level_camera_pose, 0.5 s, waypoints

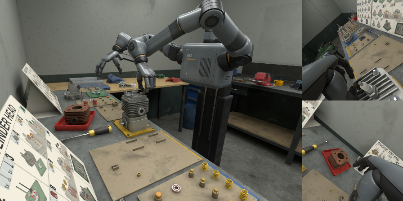R -238 147 990, 2 100 1, -83 2 -56, 96, tips 17 -21 118, 30 113 120, 6 114 121, -19 114 117. L -24 191 753, 0 100 1, -57 -1 82, 8, tips 17 -29 107, 25 -64 109, 6 -44 75, -13 -40 66. Base. Camera 379, 1 29 96, 100 -4 0
R440537497502600501417502444096t500500500i500500500m500500500r500500500 L494548438500600501443499582008t500500500i500500500m500500500r500500500 B500500500

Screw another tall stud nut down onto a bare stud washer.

R441537498 L494544408500600500492500600008
